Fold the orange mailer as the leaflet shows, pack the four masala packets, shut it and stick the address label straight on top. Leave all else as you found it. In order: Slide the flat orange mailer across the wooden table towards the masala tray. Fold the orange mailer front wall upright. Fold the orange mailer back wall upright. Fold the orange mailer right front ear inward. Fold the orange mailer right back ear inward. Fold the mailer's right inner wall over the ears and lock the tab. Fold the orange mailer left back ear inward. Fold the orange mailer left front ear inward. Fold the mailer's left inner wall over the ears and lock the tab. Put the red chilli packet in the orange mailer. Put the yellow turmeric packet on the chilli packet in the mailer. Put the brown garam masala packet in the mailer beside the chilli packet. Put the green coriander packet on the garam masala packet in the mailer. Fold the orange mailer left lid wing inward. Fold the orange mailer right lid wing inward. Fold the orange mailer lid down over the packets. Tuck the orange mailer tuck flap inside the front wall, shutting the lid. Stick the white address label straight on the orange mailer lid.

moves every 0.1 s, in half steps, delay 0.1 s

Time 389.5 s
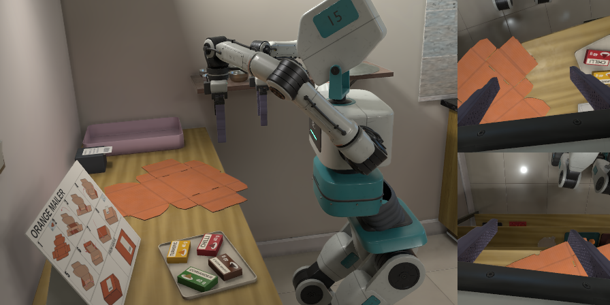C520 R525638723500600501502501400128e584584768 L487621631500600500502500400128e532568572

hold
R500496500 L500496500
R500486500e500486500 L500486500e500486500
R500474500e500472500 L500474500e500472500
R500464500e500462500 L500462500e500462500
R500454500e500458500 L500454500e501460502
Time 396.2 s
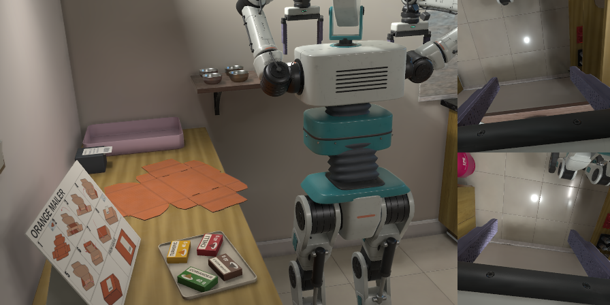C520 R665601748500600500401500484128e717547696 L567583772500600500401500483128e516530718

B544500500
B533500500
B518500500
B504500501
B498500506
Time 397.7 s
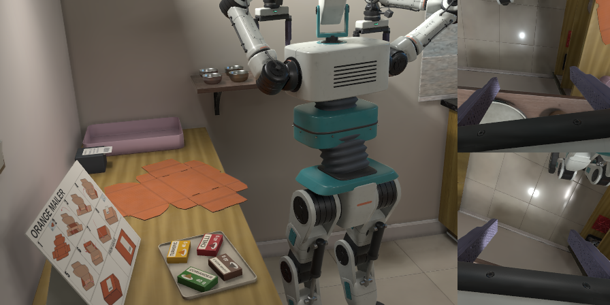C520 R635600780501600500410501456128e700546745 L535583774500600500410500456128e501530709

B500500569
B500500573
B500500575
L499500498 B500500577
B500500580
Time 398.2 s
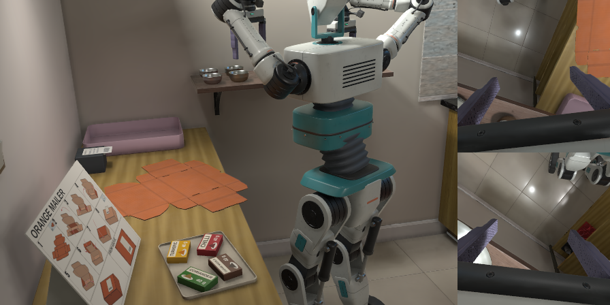C520 R605601788501600500426501433128e677546773 L511583755500600500426500433128e496530682

B500500582
B500500582
B500500582
R500500500 B500500583
B500500582
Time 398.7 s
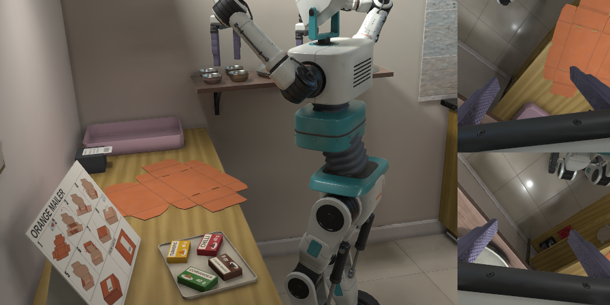C520 R570601787500600500451501413128e643546795 L491583726500600500451500413128e500530652

B500500580
B500500579
B500500577
B500500574
B500500570
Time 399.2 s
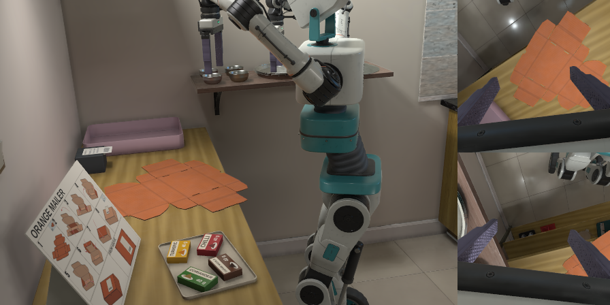C520 R538601776500600501479501402128e606546806 L481583694500600500479500402128e512530626

B500500566
L501500502 B500500562
B500500557
B500500552
B500500547
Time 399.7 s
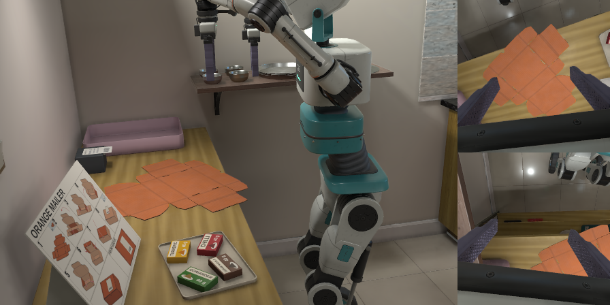C520 R517601761500600501502501400128e576546806 L481583668500600500503500400128e526530610

B500500542
R501500502 B500500536
B500500529
B500500522
L500500503 B500500516
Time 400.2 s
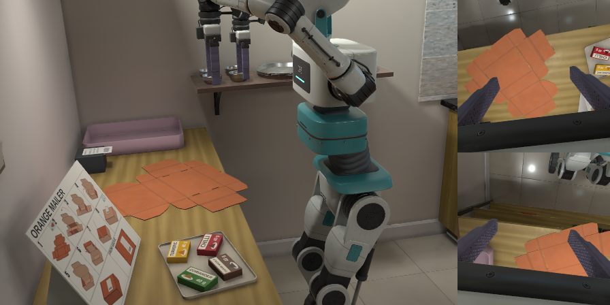C520 R508600752500600501514501401128e562546803 L483583655500600500515500401128e535530603

R501500502 B500500509
hold
hold
hold
hold
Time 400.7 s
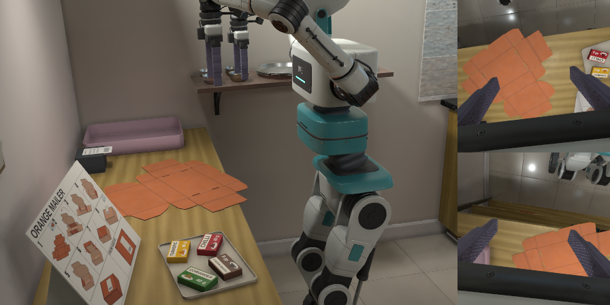C520 R507600750500600501517501401128e558546803 L484583653500600500517500401128e537530601

hold
R499500498
R498502491493504501500
R496502480484510500500e504512507
R492502470475514498500e506516510
R486498456465520499500e506524513
R480492443455526497500e507532518
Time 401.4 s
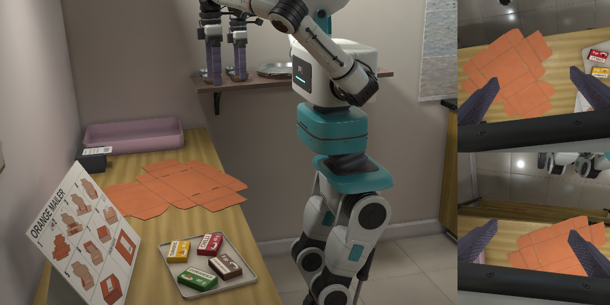C520 R506601746500599489510489401128e559549804 L484583653500600500517500401128e537530601

R474482433446532496500e507538518
R465468427440536491500e504546520
R453452424430540487500e499554520
R443436428423544482500e496560520
R429418437418548476500e492564518
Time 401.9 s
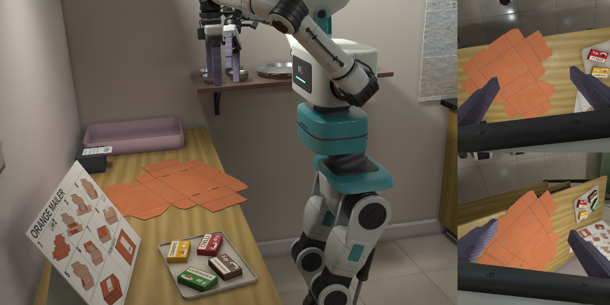C520 R495592725493575435474435428128e560563810 L484583653500600500517500401128e537530601

R417404450414548468500e483568514
R403398468413546461500e474568509
R390400487411544453500e467566505
R378410506410542445500e463564500
R368428519412538439500e457560493
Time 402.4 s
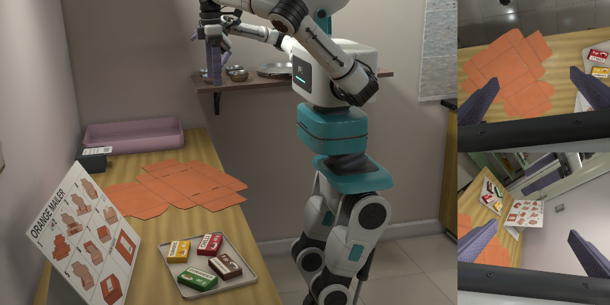C520 R473568716474518405434425504128e554578812 L484583653500600500517500401128e537530601

R360454528415534433500e450550488 Le499496498
R355484528420532429500e442542482
R354514521426528427500e438534477
R363544510434524425500e435526471
R375568500443522425500e440518470
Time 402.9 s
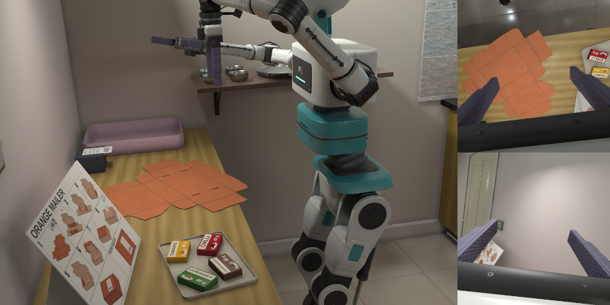C520 R431561722438475426422516560128e536593806 L484583653500600500517500401128e537530601

R390588487450520427500
R408600477458520430500
R425604472466520434500
R444604472476520439500
R461598473483518446500e456482467
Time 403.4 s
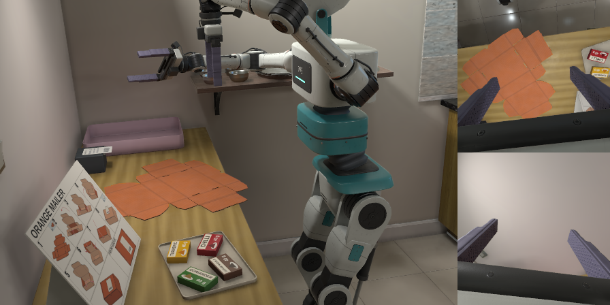C520 R406583717417495445461576551128e523595799 L484583653500600500517500401128e537530601

R473590475486518454500e465482472
R483578483491516460500e471482475
R491564487495514467500e476484478
R495550491497512476500e481488482
R496536495498510483500e484488485
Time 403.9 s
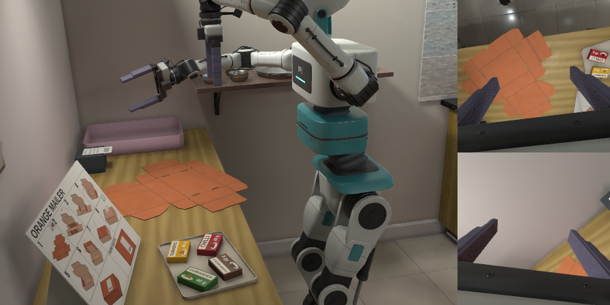C520 R399607711413527458507590543128e512590790 L484583653500600500517500401128e537529601

R499524498499506487500
R500510500
hold
hold
hold
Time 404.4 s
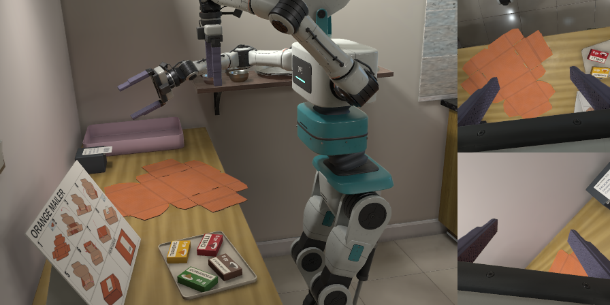C520 R399612711414533461516589542128e511589789 L484583653500600500517500401128e537530601

R500504500500500497460 L500506503500502500460
R504536507504502486460 L507536518501512504460
R506568513507502475460 L513570534504524510460
R507582515508502469460 L516584539505528512500e496512477
R507584515507502468460 L517586541506528510460e493512482
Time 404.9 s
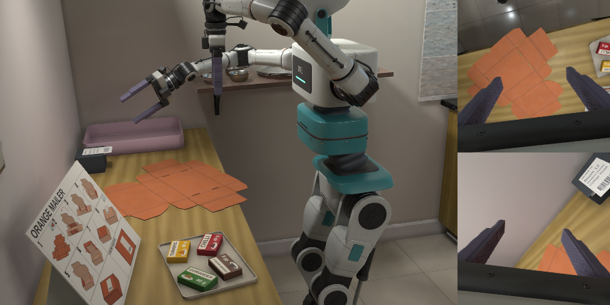C520 R400624713420549464530584546088e509587787 L486596659494600502502502400094e536532598

R509584516507502468460 L517586541506530510460e487516488
R509584516508502469460 L517584541506530510460e483520493
R507584515508502469460 L516584539505528512460e482522497
R507584515507502468467 L516584539505528512460e480522504
R509584516507504468500 L517584541505530509500e478524508
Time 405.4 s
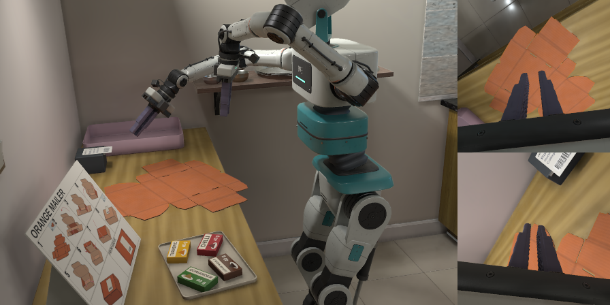C520 R402648718438572470554568550000e504588780 L491620670485598510474506404000e531537597

R507584518509504468500 L517584541505530509500e476524515
R506584516509502468500 L517584541505528512500
R507582515508502469500 L517584541505528512500
R509582516508504469500 L517584541506528510500
R507578515506504471500 L516584539506530510500
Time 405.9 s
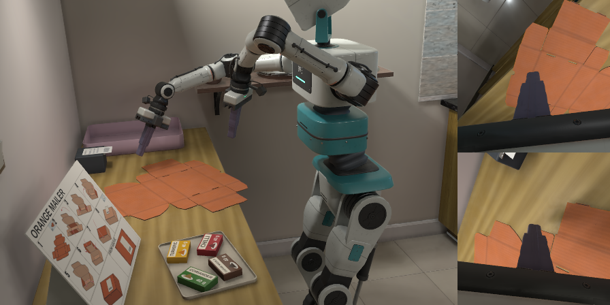C520 R404671722462590477573544552000e497596766 L495644682480596519448506415000e524545603

R505548509504502483500 L517584538505530512500e476530542
L516584539505528512500e477530549
L518584542505528512500
L517584541505528512500
L516584539505528512500
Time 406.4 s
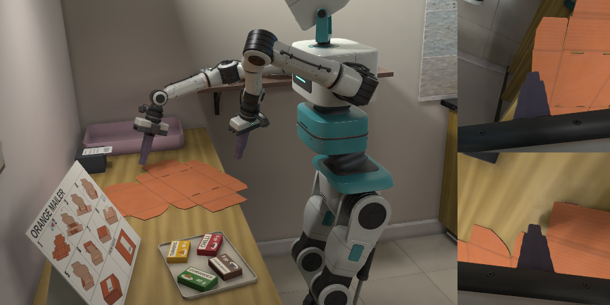C520 R404677723469593479576538552000e495598760 L500668693476593529426502433000e517556616

L514576538506528510500
L510546523504518507500e484556503
L502514506
hold
hold
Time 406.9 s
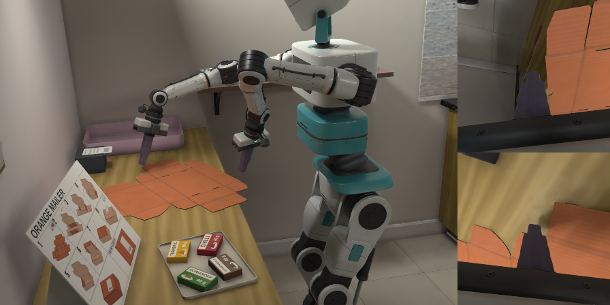C520 R404677723469593479576538552000e495598760 L502678698476591535417500444000e513567618

hold
hold
R500518500 L493520495
R500534500498500501500 L489538491
R502542499497500503500 L492540494e491546487
R500538500497500503500 L497532497e493548482
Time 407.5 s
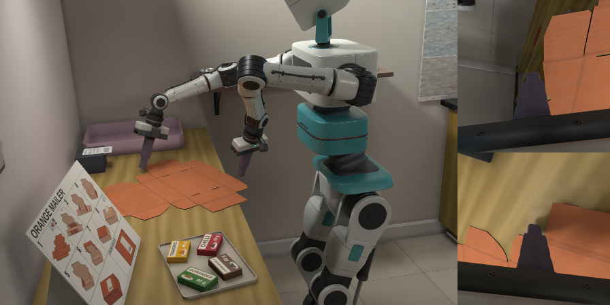C520 R404683723468592478576539552000e496602759 L501685697476591535417500444000e512574617

R501522502 L500518500e496530493
R500510500 L500506500e499510496
R500510500500500500500
hold
hold
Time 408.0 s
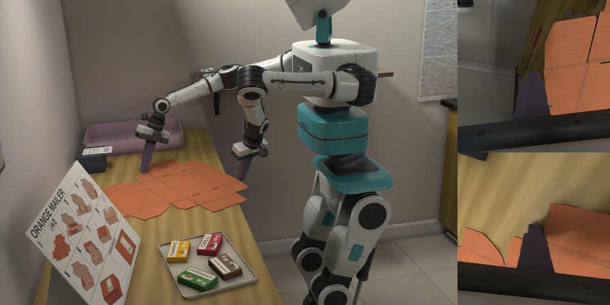C520 R404685723467591477576540551000e496603759 L501687697476591535418499443000e511578616

hold
hold
L497502500
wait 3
R513508497500502500500 L501502486500504500500
R524506495502506499500e508486530 L502504472500508500500
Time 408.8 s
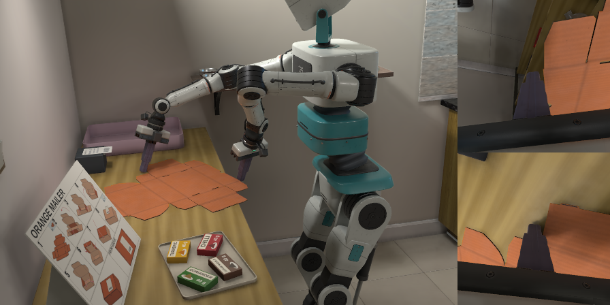C520 R404684723466591477576541551000e496603759 L501687696476591535417500444000e511578616

R539506490502510496500e510482533 L501502462500510500500
R546506486502510496500e509484532 L503500455500510500500
R545506488500512497500e511486531 L506500452500512500500
R542506490500512494500e508488522 L509500452500514500500
R542506490500514494500e505488515 L509500450500514500500e512490450
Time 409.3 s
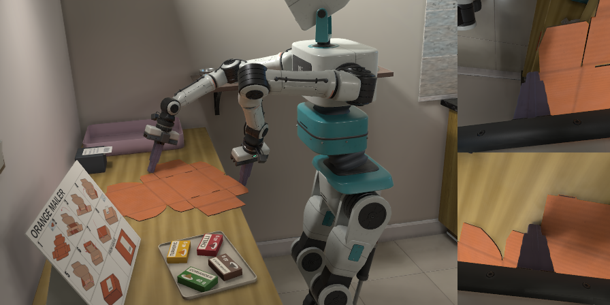C520 R414685721464592482581540542000e499598769 L503687683480591538411499454000e513574604

R539506490500514494500 L511502445499514498500e514500440
R542506490500514494500 L511500445499516498500e517504437
R543506489502516493500 L511500445500516500500e520502438
R543506489502516493500 L512500447500516500500e521498445
R540504489500514494500 L509502447500516500500e522494452
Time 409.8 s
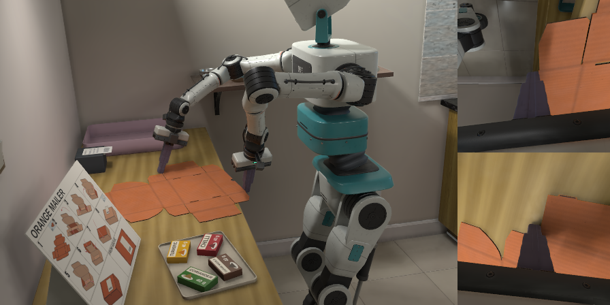C520 R423685718465593488587537531000e500595772 L505687670486591540406500466000e517574590

R540504489500514494500 L508502451500514500500e520488462
R540504489500514497500 L506500452500514500500e519486467
R538504488500514497500 L506500455500514500500e519488470
R533504490502512496500 L504500459500512500500e517490477
R529504491502510496500 L504500465500510500500e517492474
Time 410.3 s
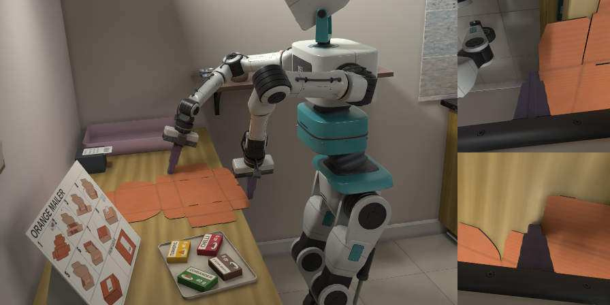C520 R433685716465593493591536519000e501594774 L508687657491590542402500479000e523571579

R525504492499508496500 L503500473500508500500e516502476
L503500485e508500488
R507504499 Le502502499
hold
hold
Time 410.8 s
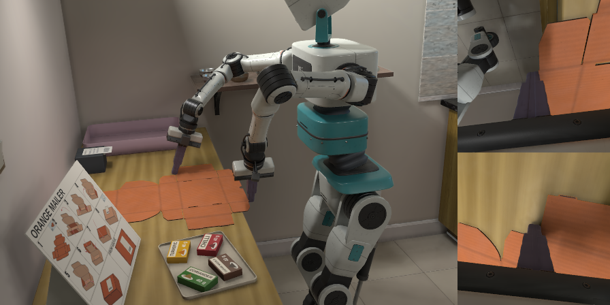C520 R437685714466594494593534515000e501594774 L508687652493590542401500484000e526571574

hold
hold
hold
L501500502
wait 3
R513474497500500500540 L504464502500500500540e520494474
R525450492 L500434503e537496452
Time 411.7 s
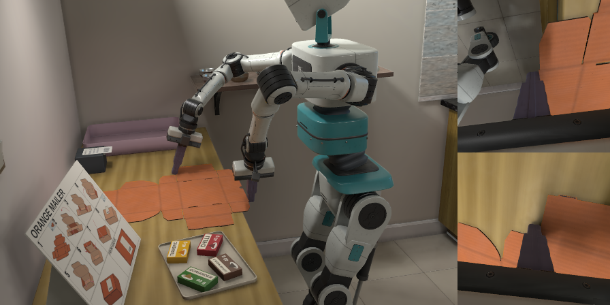C520 R437685714467594494593534515000e501593775 L509687652493591542401500484000e528570572

R547456481500500503500 L466448500504500502500e535526451
R574486473500500503500 L426480500510502502500e521558463
R586500468500500503500 L406498499513502499500e507562481
R587498466500500506500 L401500499514500501500
R589500468500500506500 L402500500514500504500
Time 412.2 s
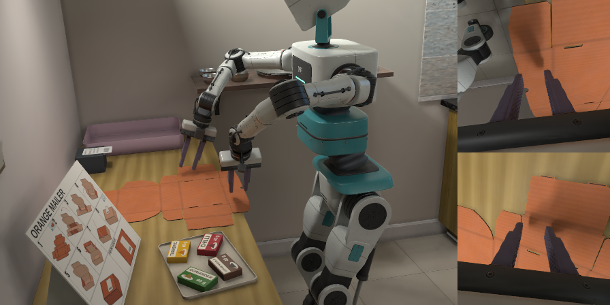C520 R452677708464593494592537515040e503590778 L495677652493588547401500485040e532580564

R587500466500500503500 L402500500511500504500
R589500465500500503500 L399500500511500504500
R589500465498500504500 L401502502514500504500e478544532
R587500466498500504500 L412516505514498504500
R586500468500500503500 L424530510512498505500
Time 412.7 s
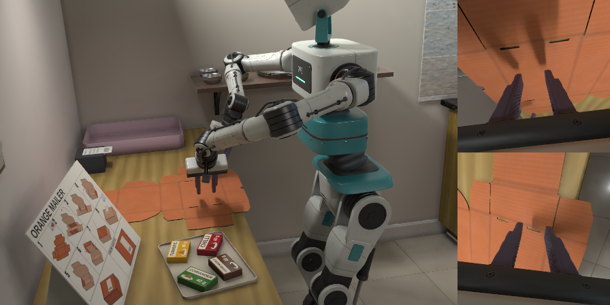C520 R479677698458591493590542514040e501595774 L466678652492580559401501485040e526597572

R580504467500500503500e478526447 L453540509508500503500
R567514471500500503500e481530445 L480538504
R537538481500500503500e491534463 L496524501500498503500
R505558490
R479542494
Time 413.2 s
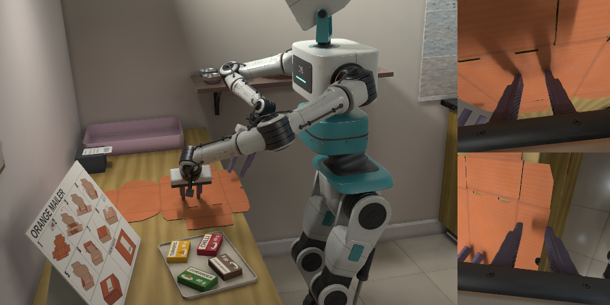C520 R496683691455589493588545514040e498604762 L457683654490576564401500484040e525604577

R472508495
R478478496
R480458496 L503518500
R474446488
R465442480
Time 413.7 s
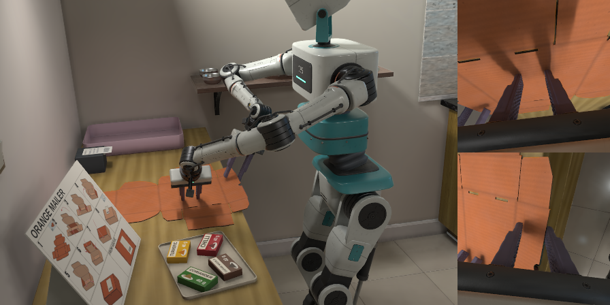C520 R492682691456590493589544514041e497602763 L457683654489576564401500484040e525604577

R451446474
R443456470
R437468470e491472487
R434480473
R431496478499500498500
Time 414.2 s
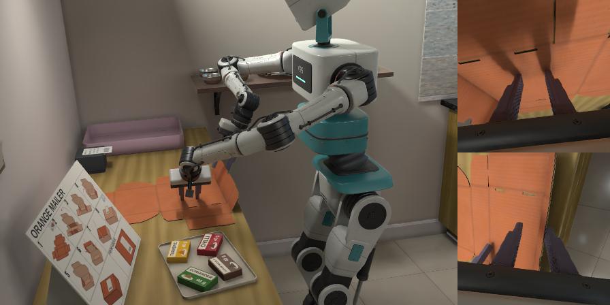C520 R479670684457590494589544514041e495593760 L456683654489576564401499483040e525604577

R433510484499500496500
R447520488499500493500
R461526492501500492500
R473528494501500492500
R480526496501500489500
